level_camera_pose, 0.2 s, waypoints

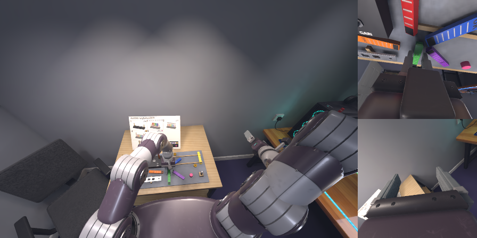R 409 522 387, 20 41 89, 84 40 -37, 94. L -72 894 355, 3 93 -37, 100 -1 6, 25. Base. Camera 929, 0 70 72, 100 0 0
R602631347520541589584540463094 L482723339503593463600499506025 B500500500

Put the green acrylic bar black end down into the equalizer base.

L482724339
